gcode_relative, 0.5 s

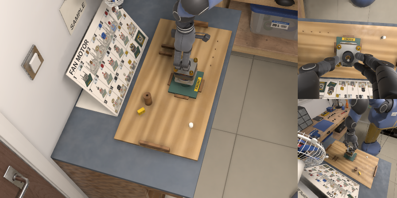R 529 -738 186, 0 0 -100, 65 76 0, 39, tips 0 -32 177, 15 30 178, -15 30 178. Base. Camera 862 11 1330, -11 -49 -87, -92 37 -10

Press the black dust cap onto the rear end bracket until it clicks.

G91 G1 X0.0 Y-0.1 Z1.0 A0.0 B0.0 C0.0 S16.9
M100 (thumb) 0.0 11.8 0.1
M100 (index) 0.0 -11.5 0.1
M100 (middle) 0.0 -11.8 0.1
